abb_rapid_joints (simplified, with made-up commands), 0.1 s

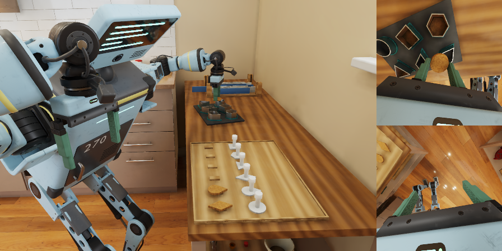R joints 159 57 -87 118 125 -109 67, 378 -261 296, 0 0 -100, 0 -100 0, 110. L joints 118 116 -75 103 -85 99 -3, 247 658 128, 0 0 -100, 17 -99 0, 43. Torso joints 311. Base. Camera 784 -570 549, -46 79 -40, 87 50 -2
T_ROB_R: MoveAbsJ [159.3,56.9,-86.7,117.8,124.5,-109.1,67.5], v10, fine, tool0;
T_ROB_R: g_MoveTo 110.0;
T_ROB_L: MoveAbsJ [117.9,116.5,-75.0,103.3,-85.5,99.3,-2.6], v10, fine, tool0;
T_ROB_L: g_MoveTo 43.3;
Set_torso [310.9];
Set_base [0.0,0.0,0.0];

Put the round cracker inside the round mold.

T_ROB_L: MoveAbsJ [118.5,116.3,-75.7,93.5,-87.9,100.0,-9.3], v400, fine, tool0;
T_ROB_L: g_MoveTo 42.6;
Set_base [0.2,-0.1,0.0];
